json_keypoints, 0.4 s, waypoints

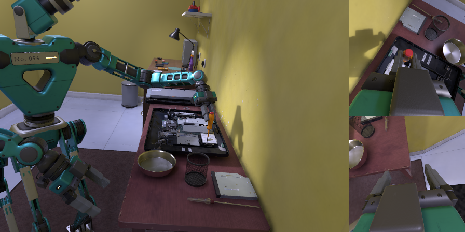R 581 -27 86, 48 57 -67, 72 -69 -6, 94. L 523 543 160, 65 -31 -69, -44 -90 0, 24. Camera 1057 -265 549, -63 68 -38, 71 70 8
{"right": {"points": [523.8, -95.2, 166.0, 540.1, 11.9, 89.1, 622.6, -66.5, 82.1]}, "left": {"points": [445.3, 580.4, 243.4, 513.7, 523.2, 160.2, 532.8, 562.5, 160.3]}}

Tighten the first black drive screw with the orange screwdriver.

{"right": {"points": [524.0, -95.1, 166.0, 540.3, 12.0, 89.1, 622.9, -66.3, 82.0]}, "left": {"points": [445.6, 570.1, 248.8, 522.0, 531.8, 164.0, 528.9, 550.6, 164.0]}}
